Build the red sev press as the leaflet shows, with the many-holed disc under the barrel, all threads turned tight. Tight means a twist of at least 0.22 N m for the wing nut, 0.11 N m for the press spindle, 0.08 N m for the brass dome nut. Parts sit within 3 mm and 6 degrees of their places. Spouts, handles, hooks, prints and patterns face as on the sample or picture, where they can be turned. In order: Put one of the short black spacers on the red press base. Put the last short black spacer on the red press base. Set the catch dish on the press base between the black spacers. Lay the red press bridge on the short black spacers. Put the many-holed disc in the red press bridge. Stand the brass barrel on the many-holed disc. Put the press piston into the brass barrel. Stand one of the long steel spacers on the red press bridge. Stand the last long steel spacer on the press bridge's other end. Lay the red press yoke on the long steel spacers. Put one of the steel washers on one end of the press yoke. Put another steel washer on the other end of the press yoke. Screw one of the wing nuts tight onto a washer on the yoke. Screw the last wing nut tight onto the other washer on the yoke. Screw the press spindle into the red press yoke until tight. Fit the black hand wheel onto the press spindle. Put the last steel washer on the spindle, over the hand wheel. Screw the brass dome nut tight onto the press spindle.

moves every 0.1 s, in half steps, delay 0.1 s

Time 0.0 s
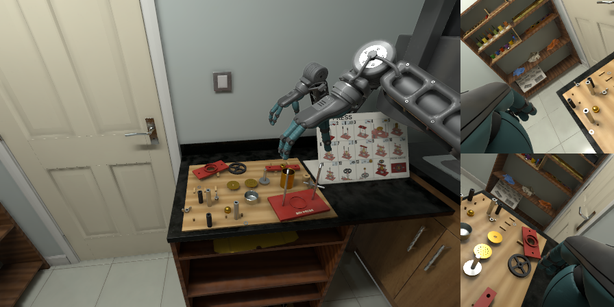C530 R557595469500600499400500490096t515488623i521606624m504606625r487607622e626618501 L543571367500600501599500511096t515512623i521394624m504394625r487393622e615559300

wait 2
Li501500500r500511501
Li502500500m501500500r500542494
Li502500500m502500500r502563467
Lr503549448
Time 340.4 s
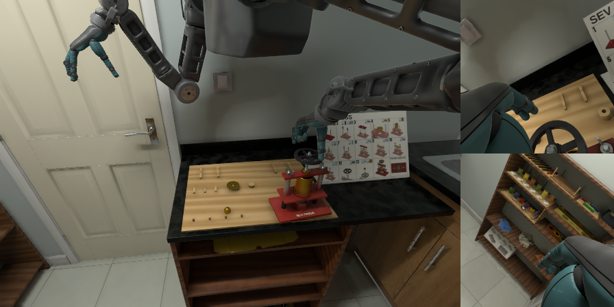C530 R391535425500600499406500466096t515488623i521606624m504606625r487607622e450558473 L558587398501600501535500406096t515509624i524397625m506396625r490460566e567505290

L415520495500486500500t500488500i500511500m500512500e484532501
L408544494500486500500t500488500i500510500m500512500e483544508
L411562494500486500500t500486500i500511500m500512500
L418574496500488500500t500487500i500510500m500512500
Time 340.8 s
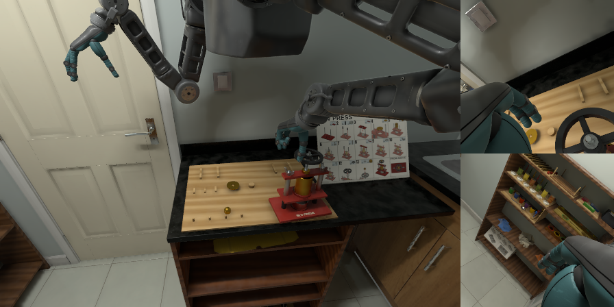C530 R391535425500600499406500466096t515488623i521606624m504606625r487607622e450558474 L541594397501600501543500410061t515490624i524415626m506413625r490460566e564513292

L421578496500488500500t500496500m500511500
L420578494500488500500t500498500i500505500m500505500
L420578494500488500500t500502500i500501500m501500500
L420580494500488500500t500496499i500504499m500501499r500500499
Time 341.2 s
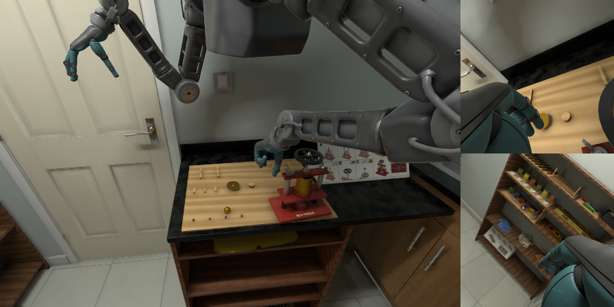C530 R391535425500600500406500466096t515488623i521606624m504606625r487607622e450558474 L525610396501600501551500414043t515482624i524424626m506424625r490460566e560525297

L421580496500488500500t500498500i500503500m500503500r500500501
L420578494500488500500t500497500i500503500m500502500r500499500
L421578496500488500500t500500501i500501500m500501500r500500501
L422578494499488501500
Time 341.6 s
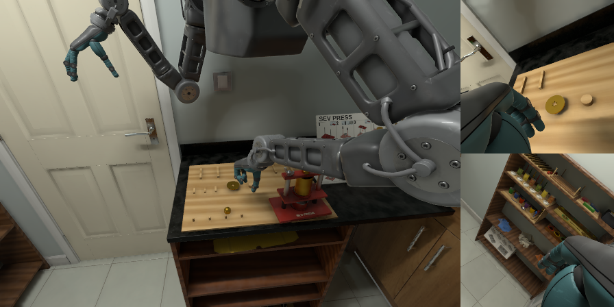C530 R391535425500600500406500466096t515488623i521606624m504606625r487607622e450558474 L508626395501600501558500419039t515480624i524427625m506426625r490459566e553536303

L427572496500488500500i500499500
L442556496500490500500e465536524
L460538498500494500500t500500499e474524516
L483518499e488510508
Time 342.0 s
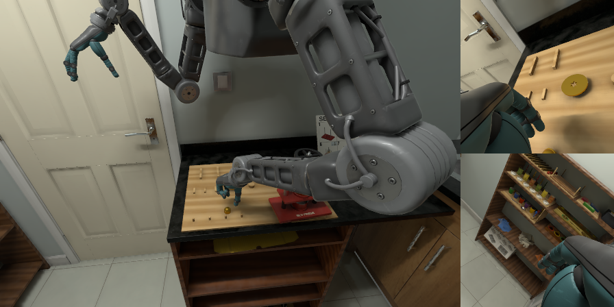C530 R391535425500600500406500466096t515488623i521606624m504606625r487607622e450558474 L494639394501600500564500423039t515480625i524426625m506426625r490460566e546544308

Le497502503
hold
L500500500
L500502500
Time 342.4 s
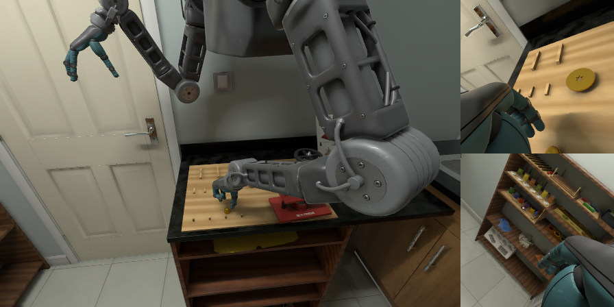C530 R391535425500600499406500466096t515488623i521606624m504606625r487607622e450558474 L493641394501600500564499423039t515480624i524426625m506426625r490460566e546545309

L500510500
L500520500
L500532500501500501500
L501540499
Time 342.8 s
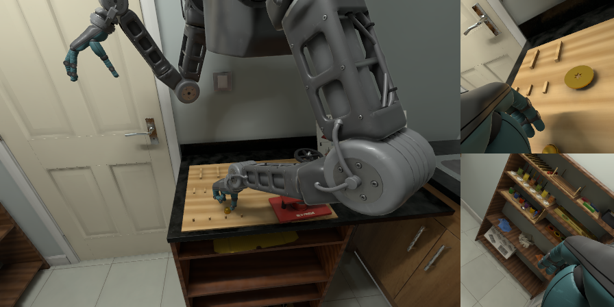C530 R391535425500600499406500466096t515488623i521606624m504606625r487607622e450558474 L493644395501600501564500423039t515480624i524426625m506426625r490460566e545546310

L501534499
L500520500t500495500i500506500m500505500
L499510499t500489500i500512500m500511500
Lt500489500i500511500m500511500
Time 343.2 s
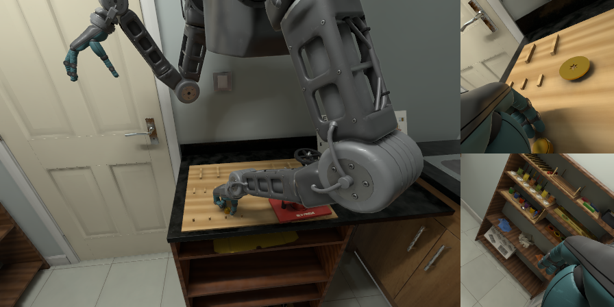C530 R391535425500600499406500466096t515488623i521606624m504606625r487607622e450558474 L493649394501600501564500423029t515476624i524432626m506431625r490460566e545547313

L500502500t500495500m500504500
Lt500501500i500501499
Lt501495498i499504498m500502499r500500499
Lt502488497i499506498m500505498r500500497
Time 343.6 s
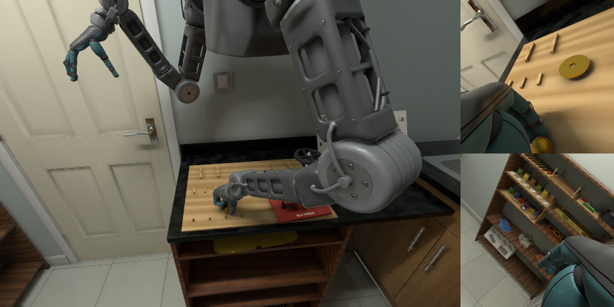C530 R391535425500600499406500466096t515488623i521606624m504606625r487607622e450558474 L493650394500600501564500423021t515473624i524437625m506436625r490460566e545547313

Lt501491498i499504499m500503499
Lt501491498i499505499m500503499r500500497
Lt501491498i499506499m500504499r500500497
Lt501489497i499508498m500505498r500500497
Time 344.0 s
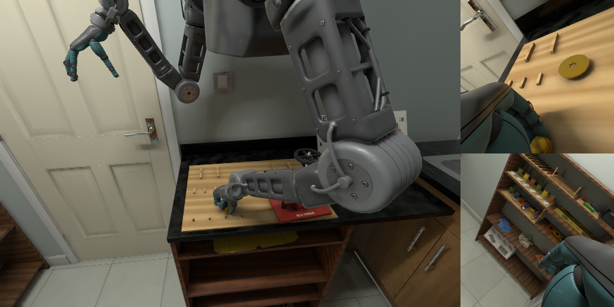C530 R391535425500600499406500466096t515488623i521606624m504606625r487607622e450558474 L493650394501600501564500423019t515471624i524437625m506436625r490460562e545547313

L500498500r500500497
L500484500t501488497i499508498m500505498r500499497
L500470500
L500462500t501487497r500499498
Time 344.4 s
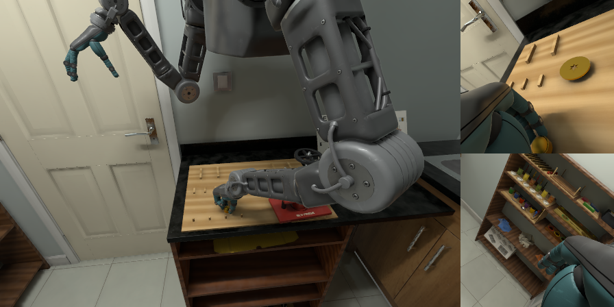C530 R391535425500600499406500466096t515488623i521606624m504606625r487607622e450558474 L493647394500600501564500423019t515471624i524437626m506437624r490459558e545546311

L500462500t501486496m500506498r500499498
L500474500t501484495i498509497m500507498
Lr500499499
hold
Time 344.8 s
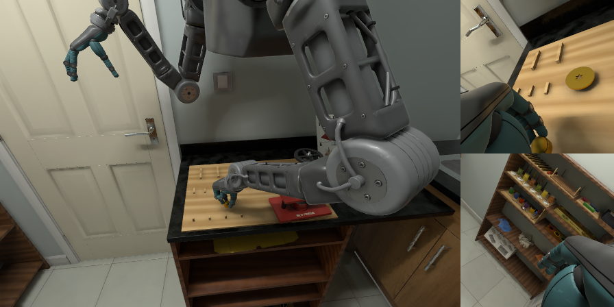C530 R391535425500600499406500466096t515488623i521606624m504606625r487607622e450558474 L493642394501600501564500423018t515470624i524437626m507437625r490458556e546545309

hold
R500496500 L500496500
R500482500e499484499 L500482500e499484499
R500464500e499466499 L500464500e499466499
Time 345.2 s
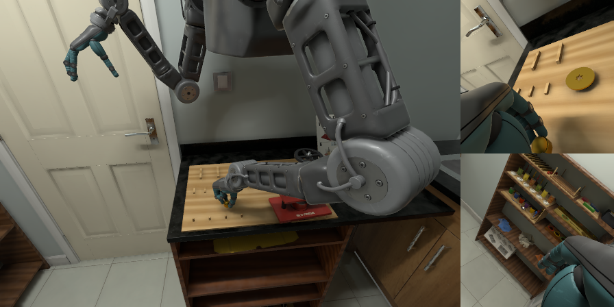C530 R391534425500600500406500466096t515488623i521606624m504606625r487607622e450557473 L493640394501600501564500423018t515470624i524437626m507437625r490457556e546544309

R499450499e496452498 L500450500e499454499
R500446500e492452497 L500448500e500452497
R500448500e493454495 L500448500e500454497
R500458500e503458500 L500458500e499458501
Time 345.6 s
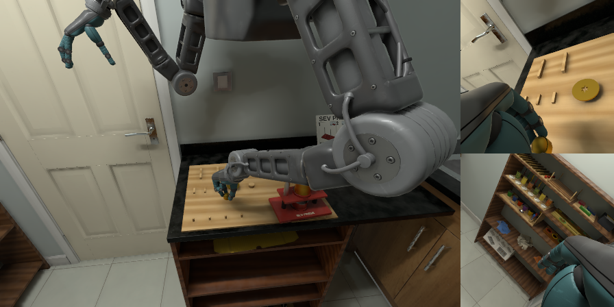C530 R391523425500600499406500466096t515488623i521606624m504606625r487607622e448547473 L493630394501600501564500423018t515470624i524437626m507437625r490457556e546534308

R500476500e515464508 L500474500e497466505
Le497484505
hold
hold
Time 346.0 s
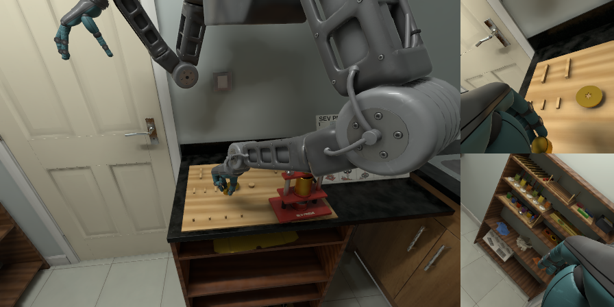C530 R391521425500600500406500466096t515488623i521606624m504606625r487607622e450543474 L493627394501600501564500423018t515470624i524437626m507437625r490457556e546530309

L500498500
hold
L508494500500494500500
L521484503500484500500
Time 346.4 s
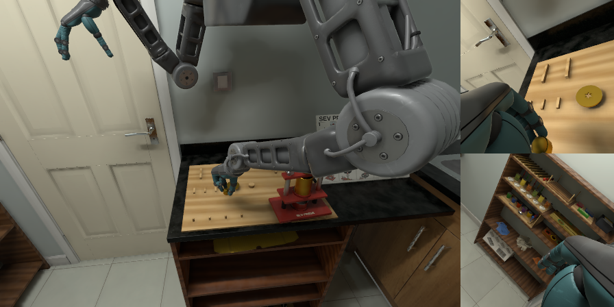C530 R391520425500600499406500466096t515488623i521606624m504606625r487607622e450543473 L493626394500600501565500424018t515470624i524437626m507437625r490457556e547530309

L546466507500468500500e582470528
L569446508500452500500e609452537
L587432507500440500500e613436539
L593426508499434501500e607428541
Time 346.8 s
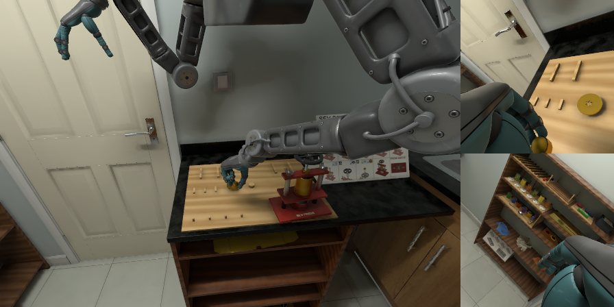C530 R391520425500600499406500466096t515488623i521606624m504606625r487607622e450543473 L506617396501600502585500447018t515470624i524437626m507437625r490457556e566521315

L592424506499432501500e594426542
L595426506499432501500e568436528
L595426506499432501500e539456511
L593426508499432501500e518474502
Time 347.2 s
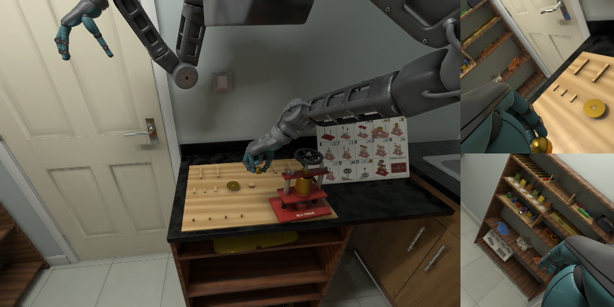C530 R391520425500600499406500466096t515488623i521606624m504606625r487607622e450543473 L525602398501600502600499490018t515470624i524437626m507437625r490457556e580508320

L595428506500432500500e511488509
L600434507500430500500e509496516
L604448508499428499500e508508530
L610464509499424499500e509512546
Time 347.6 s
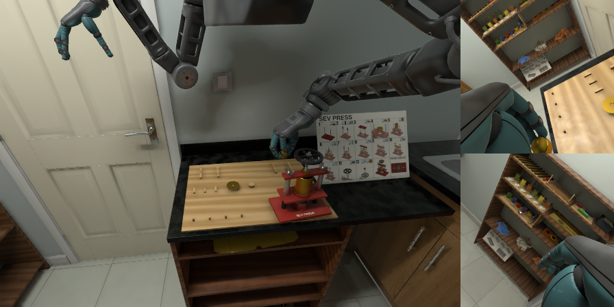C530 R391520425500600499406500466096t515488623i521606624m504606625r487607622e450543473 L545589399500600502592499538018t515470624i524437626m507437625r490457556e582507323

L597478507497432500500e516504550
L575488505497448500500e518494543
L545496502499468499500
L520500501
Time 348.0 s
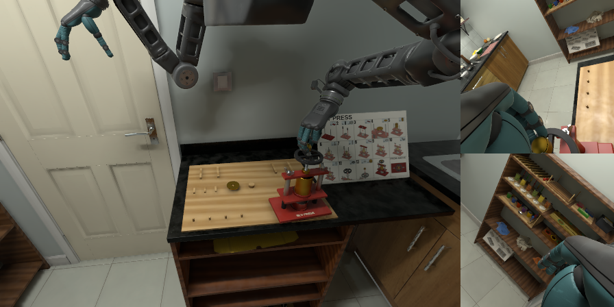C530 R391520425500600499406500466096t515488623i521606624m504606625r487607622e450543473 L560586400500600502572499570018t515470624i524437626m507437625r490457556e585507331

Lt500485496m499507497
L500500500500500500500
hold
hold
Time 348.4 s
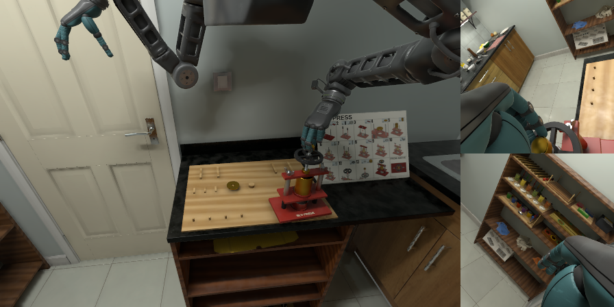C530 R391520425500600499406500466096t515488623i521606624m504606625r487607622e450543474 L560586399500600502571499571018t514471624i524438625m506437625r490457556e585507332

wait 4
L499502499
L497504497
L497504497
L499504499
L501508499
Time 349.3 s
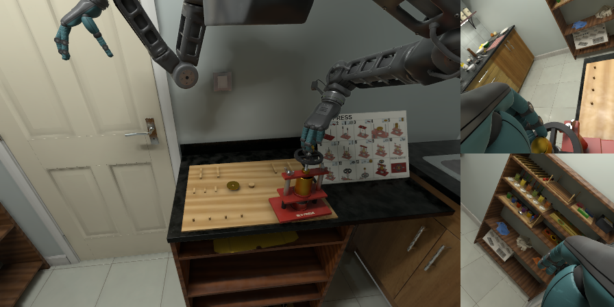C530 R391520425500600499406500466096t515488623i521606624m504606625r487607622e450543473 L560587399500600502571499571018t514471624i524438625m506437625r490457556e585507331

L500510500
L500510500
L500508500
hold
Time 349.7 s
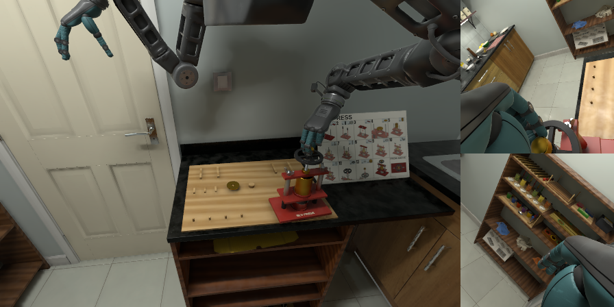C530 R391520425500600499406500466096t515488623i521606624m504606625r487607622e450543473 L560588399500600502571499571018t514471624i524438625m506437625r490457556e585507332

L500502500
hold
hold
L500500500500522500500
L500502500500548500500
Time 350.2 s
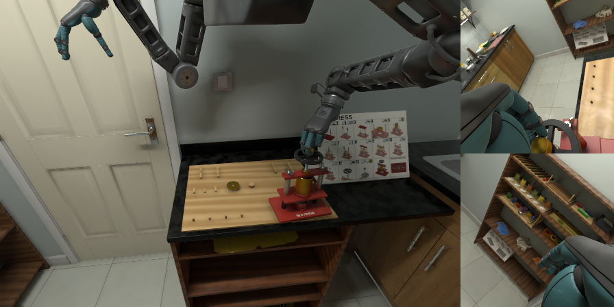C530 R391520425500600499406500466096t515488623i521606624m504606625r487607622e450543473 L560589399500600502571499570018t514470624i524438625m506437625r490457556e584508331

L500502500501584499500
L500502500501608499500
L500500500501622501500
L500500500501626501500
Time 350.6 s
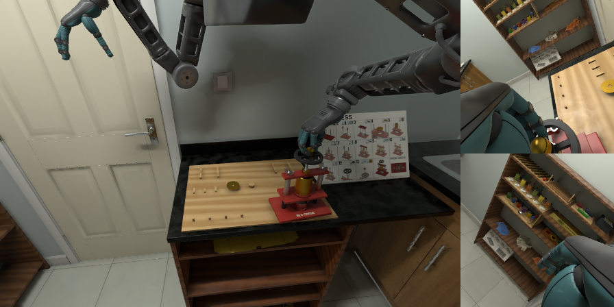C530 R391520425500600499406500466096t515488623i521606624m504606625r487607622e450543474 L561589399501600501599499516018t514471624i524438625m505437625r490457556e578507314

L500500500500626500500
L500500500501622499500
L499500501501610499500e447484432
L499500501503596500500
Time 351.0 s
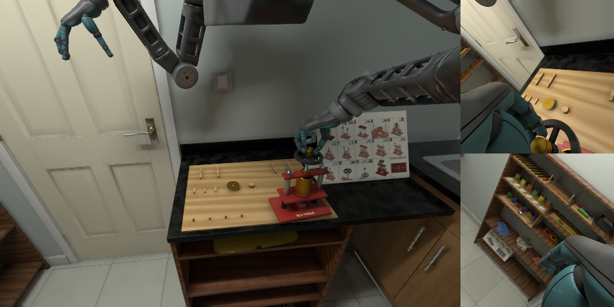C530 R391520425500600499406500466096t515488623i521606624m504606625r487607622e450543474 L561589398502600500576499435018t514471624i524438625m505437625r490457556e567503297

L499500501503588500500
L499500501501584499500
L499500501500580500500e447524477
L499500501500578500500
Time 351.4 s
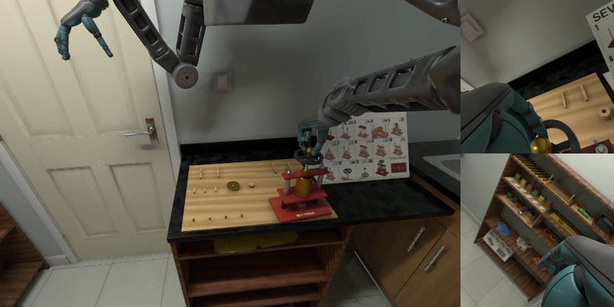C530 R391520425500600500406500466096t515488623i521606624m504606625r487607622e450543474 L561589398502600500525500403018t515471624i523438625m505438624r490457556e558504291

L500500503501584499500
L500500503501590499500
L500500503501596499500e397578514
L500500503500608500500
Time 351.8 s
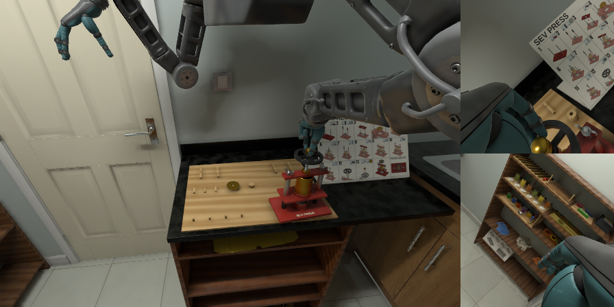C530 R391520425500600500406500466096t515488623i521606624m504606625r487607622e450543474 L561589397501600500468500405018t515471624i523438625m505438624r490457556e542515291

L500500503500622500500t500483495i499507498
L500500503499628499500
L501500501499628499500
L501500501499628499500
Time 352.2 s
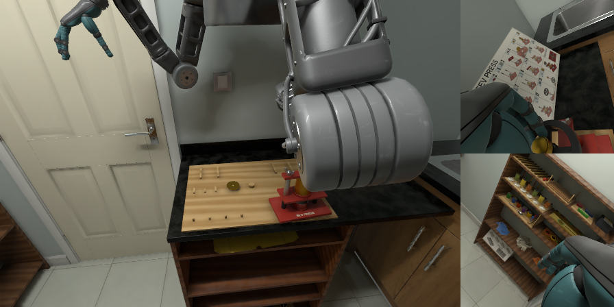C530 R391520424500600500406500466096t515488623i521606624m504606625r487607622e450543473 L560590397500600500409500459018t515471624i524438625m506438624r490457556e516534307

L501500501499628499500
L500500503497628500500e448546643
L499500501497622500500e502534622
L500500503497610500500e513524604
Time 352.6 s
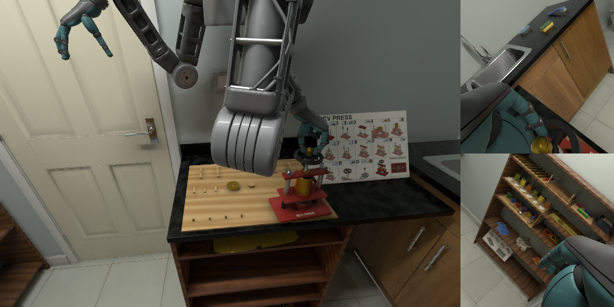C530 R391520425500600500406500466096t515488623i521606624m504606625r487607622e450543473 L560590396500600500411500545018t515471624i524438625m506438624r490457556e505544333

L499500501499588501500
L500500503499552501500
hold
hold
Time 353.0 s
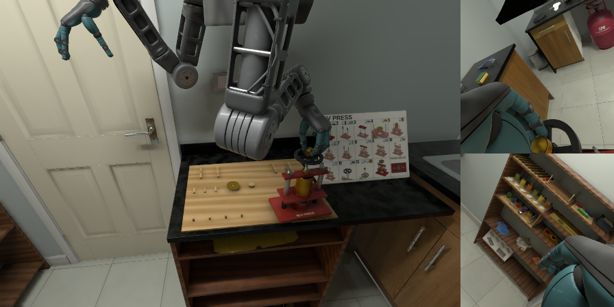C530 R391520425500600500406500466096t515488623i521606624m504606625r487607622e450543473 L560590396500600499444501583018t515470624i524438625m506438624r490457556e505546345

L500500500500494500500t499486496m500505498
L500500500500482500500t499494498i500503499m500502499
L501500501500450500500t500501500i500499500m500499500
L501500501499416501500t501502500i500497500m500498500
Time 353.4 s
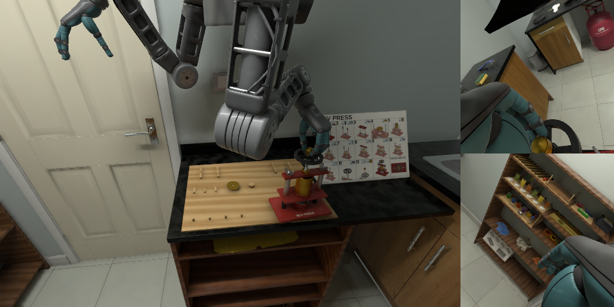C530 R391520425500600499406500466096t515488623i521606624m504606625r487607622e450543473 L560590396500600499437501578019t515471624i524437625m506437625r490457556e506545340

L501500501499392501500t500504500i499496500m500496500
L500500500499382501500t500505500i499493500m500495500r500501503
L500498500500378500500i500495500m500495500r500502506
L500498500501378501500t500502500r500502506e589436372
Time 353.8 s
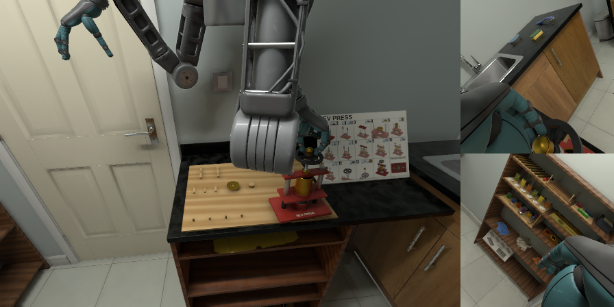C530 R391520425500600499406500466096t515488623i521606624m504606625r487607622e450543473 L560590397501600498401501514029t515476624i523431626m506432625r490458558e516540316

L500498500501378501500m501499501r500501506
L501500499500378503500
L499500499500378503500
L500498500501380501500t500499500r500500501
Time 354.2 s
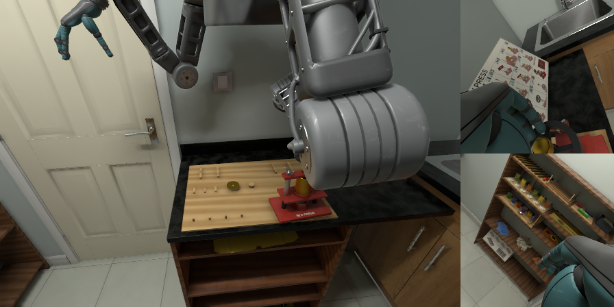C530 R391520425500600499406500466096t515488623i521606624m504606625r487607622e450543473 L561590397501600498425500434032t515477624i524430626m506430626r490460565e537523295

L501498499501392501500r500500501
L503498500501404501500
L501500501501412501500
L503500500501416501500
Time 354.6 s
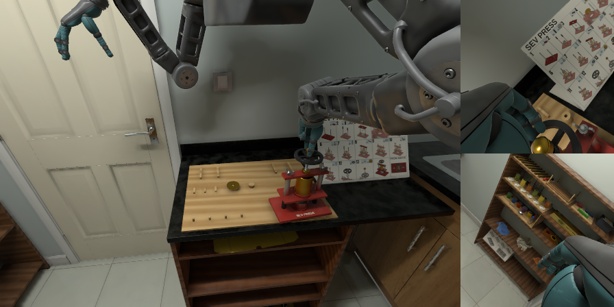C530 R391520425500600499406500466096t515488623i521606624m504606625r487607622e450543473 L561589398502600500488500401031t515476624i524430626m507430626r490460566e555506290

L503500500500420503500
L504500502500422503500
L503500503500420503500
L500500503500418500500e541496536
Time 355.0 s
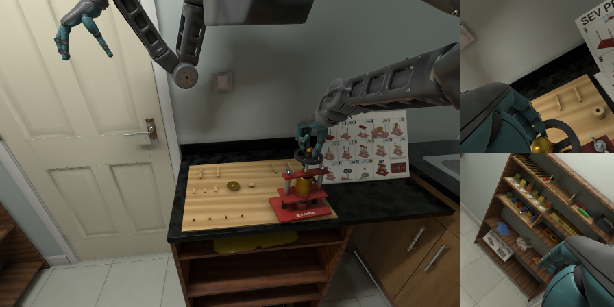C530 R391520425500600499406500466096t515488623i521606624m504606625r487607622e450543473 L561589398502600501542500409031t515476624i524430626m507430626r490460566e568499295

L500498503500412500500
L499500501499398501500
L503498503499384501500e550520576
L503500503499378501500e541534587
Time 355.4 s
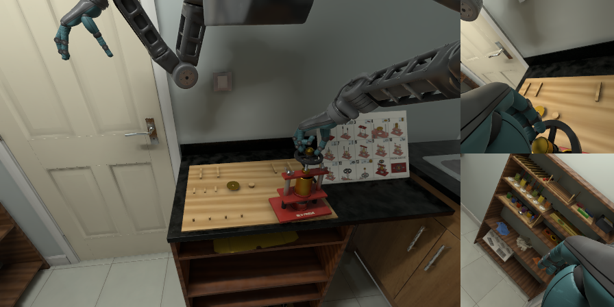C530 R391520425500600499406500466096t515488623i521606624m504606625r487607622e450543473 L561589398502600501589499454031t515476624i524430626m507430626r490460566e576501306

L500500503499378501500e532540592
L500500503500378500500e530534596
L501500501499378499500
L503500500499378499500
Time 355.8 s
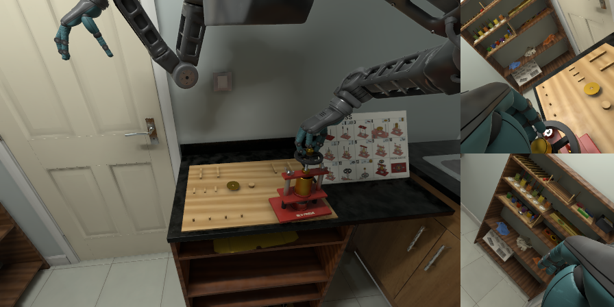C530 R391520425500600499406500466096t515488623i521606624m504606625r487607622e450543473 L560589399500600503593499536031t515476624i524430626m507430626r490460566e583507325

L501500501497378497500
L501500501499378499500e523494595
L501500501499380499500t500496500i500506500m500506500
L501500499499384499500
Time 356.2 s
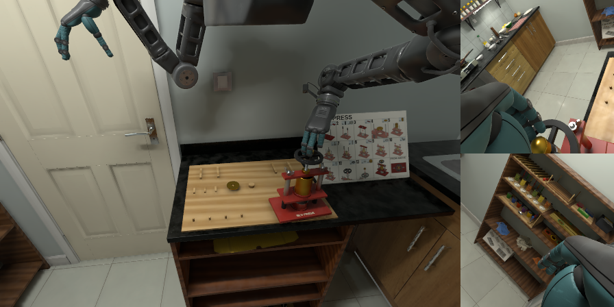C530 R391520425500600499406500466096t515488623i521606624m504606625r487607622e450543473 L560589399499600502534498594031t515476624i524430626m507431626r490460566e588505343

L501500499499400499500t500496500i500506500m500506500
L500500500499436499500t500496500i500505500m500501499
L501500501499478499500i500501500
L501500501500520500500t500499500i499502499m500503499
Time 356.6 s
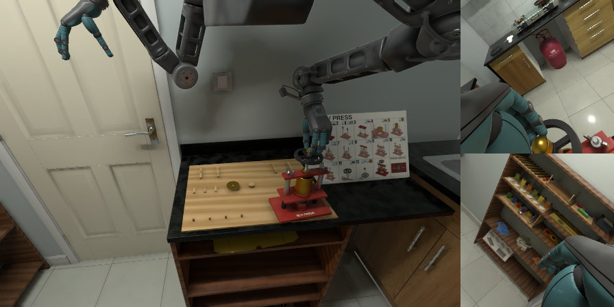C530 R391520425500600499406500466096t515488623i521606624m504606625r487607622e450543473 L559589399499600501476498597021t515472624i524436626m507435626r490460566e590502352

L501500501500556500500t501494498i499505498m499507498r500500499e491518466
L500500500500590500500t501487496i498509497m499509497r500500497
L499500501500614500500t501484495i498511497m500509497
L499500501501624499500t501489497i499509498m500506498r500500497
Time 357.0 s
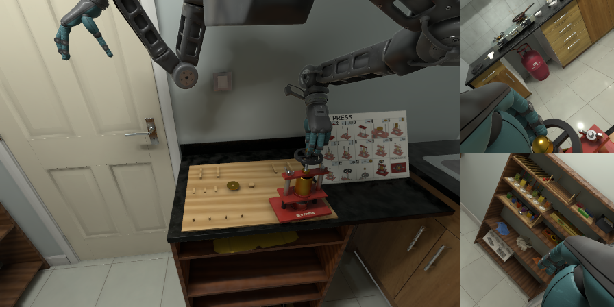C530 R391520425500600499406500466096t515488623i521606624m504606625r487607622e450543473 L560589399500600501520499598018t515470624i524436625m506437625r490460564e588506342

L499500501503624500500t501490497i499508498r500500497
L499500501503624500500
L499500501501626501500i499507498r500500497
L500500503500626500500
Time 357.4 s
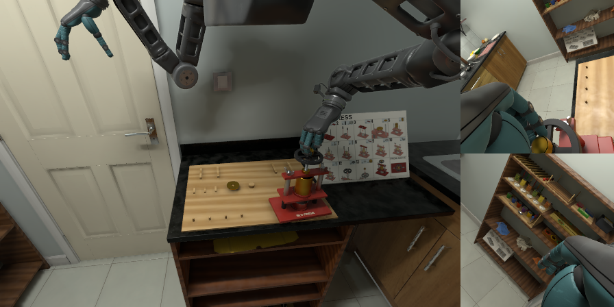C530 R391520425500600499406500466096t515488623i521606624m504606625r487607622e450543473 L560589399501600501589499546018t514470624i524437625m506437625r490460561e582507322

L500500503501624499500i499506498m500505498r500499497e446492395
L500500503501624499500
L500500503501622499500
L501500501501616499500t502488497r500499499
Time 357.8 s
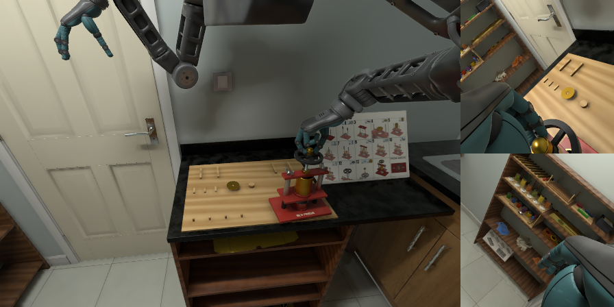C530 R391520425500600499406500466096t515488623i521606624m504606625r487607622e450543474 L561589398501600500592499461018t514471624i524438625m506438625r490459557e571504303

L501500501501608499500t502486496i499506498m500506498
L501500501503596500500t502484496i499507498r500499499
L501500501503586500500t502484495m500507497e455506465
L500498503501580499500i499508498
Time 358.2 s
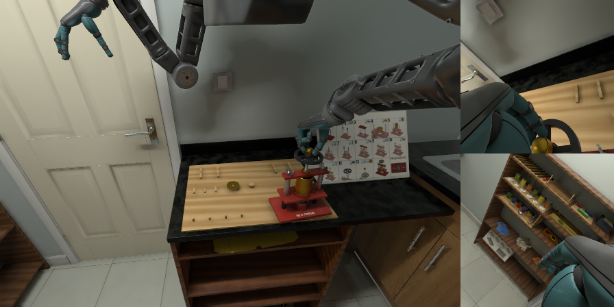C530 R391520425500600499406500466096t515488623i521606624m504606625r487607622e450543473 L561589398501600500544500410018t514471624i524438625m506438625r490458556e562502293

L500498503501580499500t502486496i499507498m500506498r500499499
L501500504501580499500t501488497i499506499m500504499
L503500503501582499500t501486496i498506498m500505498e422554494
L501500504500590500500t501483495i498508497m500506497
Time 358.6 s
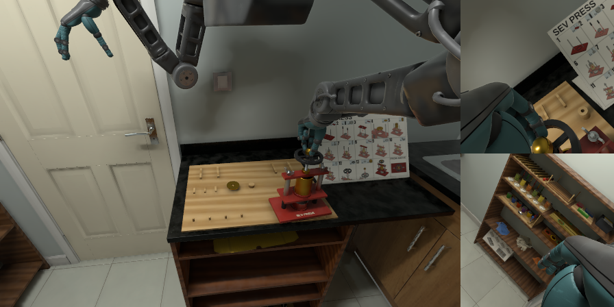C530 R391520424500600499406500466096t515488623i521606624m504606625r487607622e450543473 L561589398501600500490500400018t515472624i524438625m506439625r490457555e550510290

L500500503500608500500
L503500503500622497500i499507498
L501498501500628497500t501483495m500505498e361606582
L501498501499628499500
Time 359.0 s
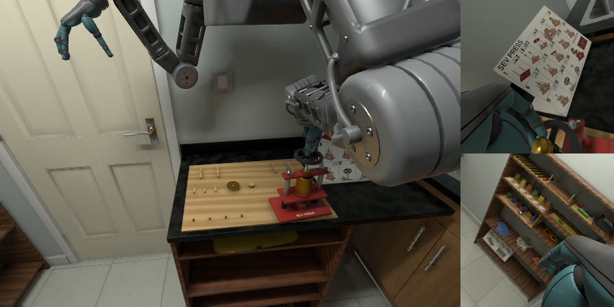C530 R391520424500600500406500466096t515488623i521606624m504606625r487607622e450543473 L561590397500600500425500434018t515472624i524438625m506439625r490457555e526528299

L501500501499628499500
L501500501499626499500
L501500501499626499500
L499500501499626501500e480538633
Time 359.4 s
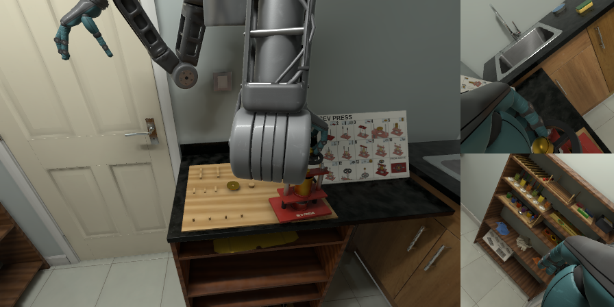C530 R391520425500600500406500466096t515488623i521606624m504606625r487607622e450543473 L560590397500600500401500516018t515471624i524438625m506439625r490457555e505542325

L499500501499626501500e513528620
L500500503497608500500
L498500504499576501500
L499500501499542501500
